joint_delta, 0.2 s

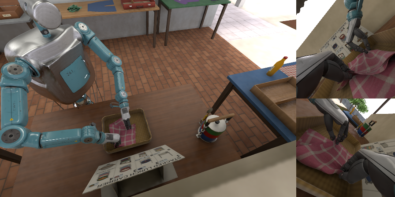R joints 62 54 -80 91 60 -36 15, 536 -269 827, 0 -1 -100, 88 48 0, 0, tips 16 34 124, 22 48 125, 2 46 125. L joints 56 1 -80 59 0 -12 54, 566 -149 835, 35 -40 -85, -56 64 -53, 0, tips 15 -37 126, 21 -51 126, 4 -52 126. Torso joints 324. Base. Camera 824 -481 1664, -21 58 -79, 94 35 1

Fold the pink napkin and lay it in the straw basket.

R503492500491502498497500t503527489i496482491m502492495 L507499496488507510501500t504469486i498521490m500510494
